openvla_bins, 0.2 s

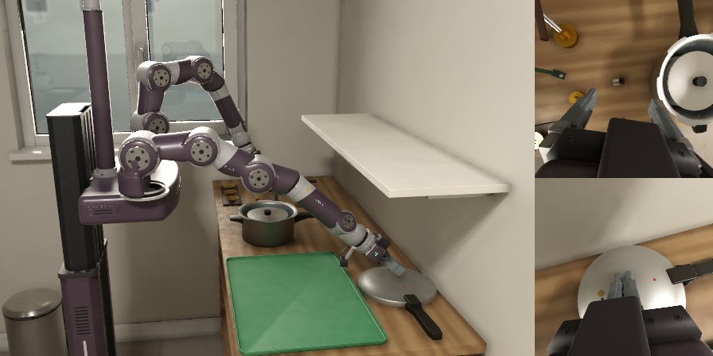R 375 261 1473, 76 61 22, 5 29 -96, 7. L -31 15 1958, 37 91 20, -20 29 -94, 94. Base. Camera 1601, 0 -96 -29

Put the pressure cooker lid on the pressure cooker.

128 127 128 128 128 128 0 128 128 128 128 128 128 254 128 128 128
